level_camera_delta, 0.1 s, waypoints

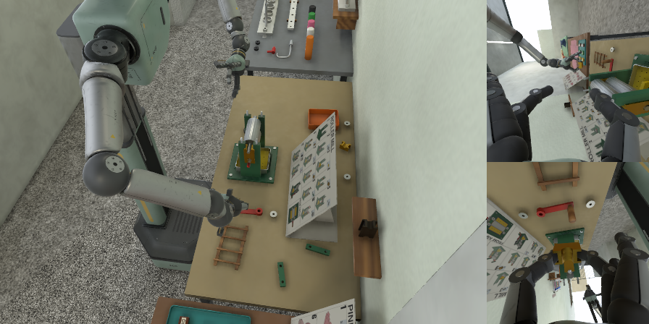R -88 1086 686, 9 76 65, -97 -7 22, 23, tips 0 -22 144, 23 79 145, 0 19 146, -23 77 145. L -90 943 1127, -16 16 -97, 18 98 13, 58, tips 0 45 145, 23 -102 130, 0 -31 147, -23 -102 129. Base. Camera 1277, -4 78 62, 100 5 0

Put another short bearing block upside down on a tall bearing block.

R490450600533498492485t500516494i500500500m500476490r500500500 L490500460484498521486t500488500i500500500m500503500r500500500 B500500500
